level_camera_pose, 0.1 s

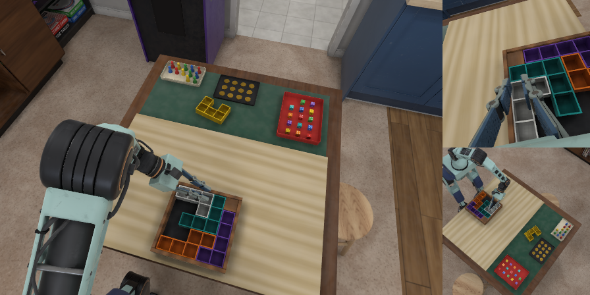R -52 788 280, 69 71 -14, -19 0 -98, 22. Base. Camera 896, 1 87 50, 100 -1 0
R487697320569571486481500402022 B500500500

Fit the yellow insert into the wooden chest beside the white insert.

R488694331571571496495499400022
